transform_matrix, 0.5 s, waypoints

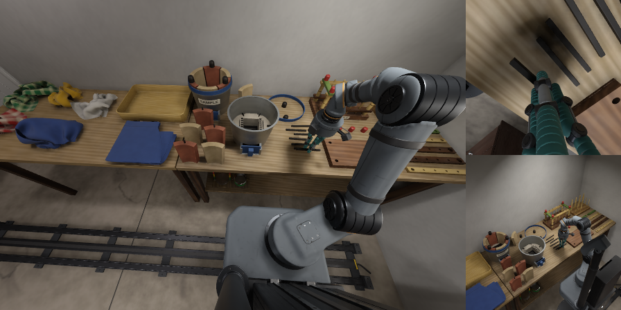R 465 -169 62, 0 -1 -100, 100 0 0, 16. Base. Camera 10 173 674, 54 3 -84, 6 -100 0
matrix: 0.001 1.000 0.003 0.465 1.000 -0.001 -0.007 -0.169 -0.007 0.003 -1.000 0.062; gripper: 0.016
base: 0.000 0.000 0.000

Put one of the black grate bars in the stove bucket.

matrix: -0.002 1.000 0.013 0.487 1.000 0.002 0.000 -0.131 0.000 0.013 -1.000 0.169; gripper: 0.000
